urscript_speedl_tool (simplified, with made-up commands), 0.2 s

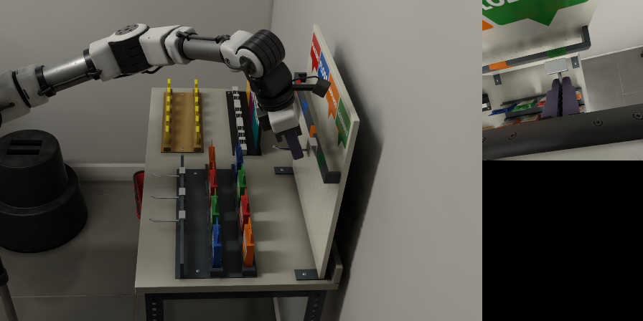R 150 659 896, 39 92 2, 8 -1 -100, 3. Base. Camera 971, 4 61 79, 100 -6 0

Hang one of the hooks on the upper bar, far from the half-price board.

speedl(in_tool([0.040, -0.002, 0.050, 0.00, 0.00, 0.00]), a=5)
rq_move(255)
set_base([0.000, 0.000, 0.00])
